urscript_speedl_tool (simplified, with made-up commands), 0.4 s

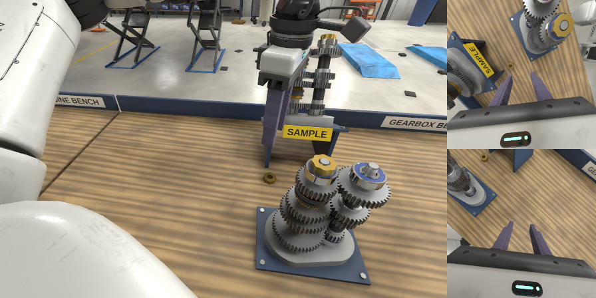R 470 311 203, -20 89 41, 90 0 43, 46. L 101 255 358, 0 100 0, -47 0 -88, 51. Base. Head 40 40. Camera 456, 0 64 76, 100 0 0

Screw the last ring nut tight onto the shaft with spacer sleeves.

right: speedl(in_tool([0.000, 0.000, 0.000, 0.00, 0.00, 0.00]), a=5)
right: rq_move(164)
left: speedl(in_tool([-0.002, -0.008, 0.075, 0.00, 0.01, -0.72]), a=5)
left: rq_move(154)
set_base([0.000, 0.000, 0.000])
set_head([0.00, 0.00])
